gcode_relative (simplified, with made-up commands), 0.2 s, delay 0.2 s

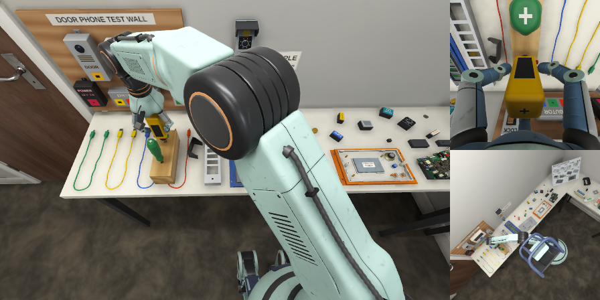R 455 423 168, 3 0 -100, 49 87 1, 47, tips 0 -34 146, 29 16 146, -25 13 146. Base. Camera 42 209 682, 52 -1 -85, -1 -100 0

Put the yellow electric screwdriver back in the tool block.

G91 G1 X0.0 Y0.0 Z3.1 A0.0 B0.0 C0.0 S68.9
M100 (thumb) 0.0 -11.3 1.1
M100 (index) 9.7 7.3 1.2
M100 (middle) -11.0 7.6 1.1
